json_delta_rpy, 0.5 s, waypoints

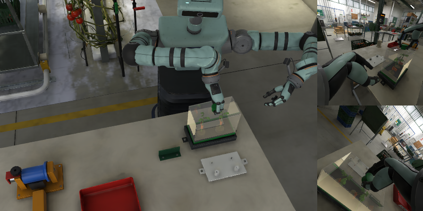R 551 34 197, -5 4 -100, 98 20 -4, 18, tips 13 22 104, 18 52 105, 3 53 105. L 497 252 169, -12 -76 -63, -99 15 1, 15, tips 13 -20 104, 13 -59 106, 5 -36 62. Camera 1305 -227 1110, -65 3 -76, 5 100 0

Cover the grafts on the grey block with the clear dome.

{"right": {"position": {"x": -1.2, "y": -2.3, "z": -4.7}, "rotation": {"roll": -1.6, "pitch": -2.9, "yaw": 0.1}, "grip": 0.05, "thumb": {"thumb_x": 0.7, "thumb_y": 8.8, "thumb_z": -2.0}, "index": {"index_x": -0.4, "index_y": -6.7, "index_z": -2.0}, "middle": {"middle_x": 0.2, "middle_y": -2.4, "middle_z": -0.9}}, "left": {"position": {"x": -0.3, "y": -0.7, "z": 0.2}, "thumb": {"thumb_x": 0.0, "thumb_y": -0.1, "thumb_z": 0.0}, "index": {"index_x": 0.0, "index_y": -0.1, "index_z": 0.0}, "middle": {"middle_x": 0.0, "middle_y": 0.0, "middle_z": -0.6}}}
